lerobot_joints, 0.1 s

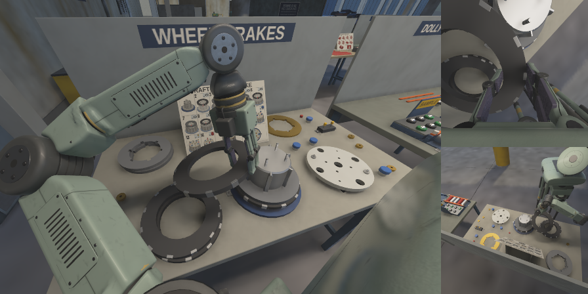R joints -21 105 54 116 46 102 -47, 427 -253 223, -24 -12 -96, -87 -42 27, 43. Torso joints 618. Base. Head -34 40. Camera 226 -48 508, 63 -43 -64, -56 -83 0
{"j1.pos": -20.6, "j2.pos": 105.3, "j3.pos": 53.8, "j4.pos": 116.5, "j5.pos": 46.3, "j6.pos": 102.0, "j7.pos": -47.1, "grip.pos": 35, "t1.pos": 618.3, "forward.pos": 0.0, "left.pos": 0.0, "turn_left.pos": 0.0, "pan.pos": -34.3, "tilt.pos": 40.0}

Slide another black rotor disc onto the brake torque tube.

{"j1.pos": -10.9, "j2.pos": 108.4, "j3.pos": 54.4, "j4.pos": 109.5, "j5.pos": 45.5, "j6.pos": 105.3, "j7.pos": -40.0, "grip.pos": 27, "t1.pos": 618.8, "forward.pos": 0.0, "left.pos": 0.0, "turn_left.pos": 0.0, "pan.pos": -34.3, "tilt.pos": 40.0}
